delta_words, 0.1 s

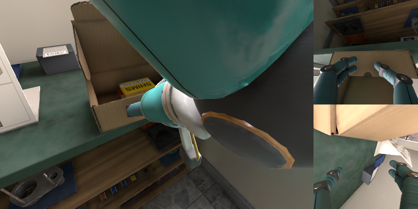R -49 114 465, -79 55 -27, -38 -78 -50, 110, tips 0 -64 146, 12 63 146, -12 62 146. L -1 181 226, -23 65 73, -95 0 -30, 40, tips 0 29 146, 12 -28 147, -12 -28 147. Base. Head -27 38. Camera 1033, 0 62 79, 100 0 0

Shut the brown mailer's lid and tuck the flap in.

R right 6 up 7 away 6 tipnear 4 cw 3 tipright 4 close 1t500500500i500499500m500500500 L left 7 down 1 away 17 ccw 1t500500500i500500500m500500500 B500500500
